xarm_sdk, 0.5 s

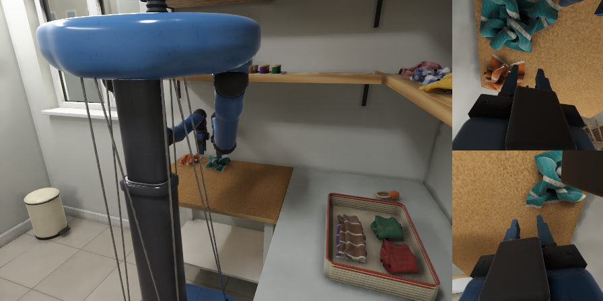R 593 0 896, 10 1 -99, 99 6 10, 38. L 633 125 895, 10 1 -99, -99 -6 -10, 38. Base. Camera -794 -468 1460, 90 28 -35, 29 -96 -2
right.set_servo_cartesian([592.8, 0.4, 896.2, 174.0, -0.1, 93.4])
right.set_gripper_position(341)
left.set_servo_cartesian([632.9, 125.4, 895.2, -174.0, 0.3, -86.4])
left.set_gripper_position(347)
base.move(0.0, 0.0, 0.0)

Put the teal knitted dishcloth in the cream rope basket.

right.set_servo_cartesian([593.6, 0.8, 881.1, 174.0, -0.2, 93.6])
left.set_servo_cartesian([633.3, 125.3, 879.9, -174.0, 0.3, -86.4])
base.move(0.0, -0.1, 0.0)
